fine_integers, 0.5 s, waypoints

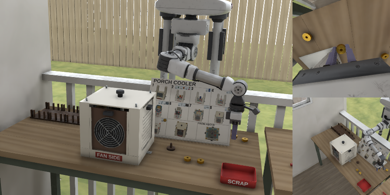R 685 309 72, 1 0 -100, 100 -4 1, 27. Base. Camera 2144 283 658, -92 -25 -29, -27 96 3
68538,30910,7216,22658,21680,200,2727,0,0,0

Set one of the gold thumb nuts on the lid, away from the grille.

70821,14001,18358,15502,27304,98,2295,8,-19,0
